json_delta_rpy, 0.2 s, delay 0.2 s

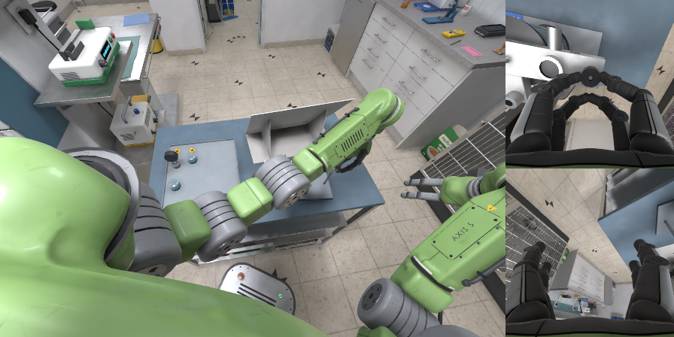R 494 -352 280, 41 -15 -90, 3 99 -15, 126, tips 18 -74 147, 18 74 147, -18 74 147, -18 -74 147. L 569 -112 189, -1 0 -100, 56 -83 0, 22, tips 20 20 145, 18 -18 146, -18 -5 145, -18 4 144. Base. Head 23 57. Camera 99 25 761, 50 22 -84, 39 -92 0

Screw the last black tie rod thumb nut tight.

{"left": {"grip": 0.21, "thumb": {"thumb_x": 0.2, "thumb_y": 2.0, "thumb_z": -0.3}, "index": {"index_x": 0.0, "index_y": -2.3, "index_z": 0.0}, "middle": {"middle_x": 0.0, "middle_y": -2.4, "middle_z": -0.2}, "ring": {"ring_x": 0.0, "ring_y": 2.3, "ring_z": -0.2}}}
